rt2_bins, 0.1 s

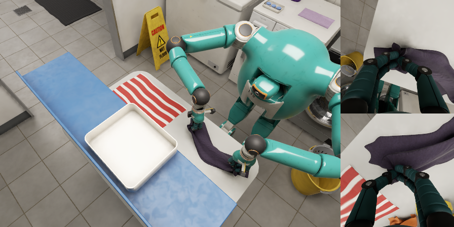R 442 -156 885, 0 1 -100, 56 83 1, 0, tips 0 -9 146, 12 3 147, -12 5 147. L 473 115 887, 0 0 -100, 41 -91 0, 0, tips 0 7 146, 12 -5 146, -12 -6 146. Base. Camera 929 112 1809, -41 -37 -83, -69 72 2

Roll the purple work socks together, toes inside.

0 125 128 125 128 128 128 255 128 128 128 128 128 128 128 128 128 125 128 125 128 128 128 255 128 128 128 128 128 128 128 128 128 128 128 128
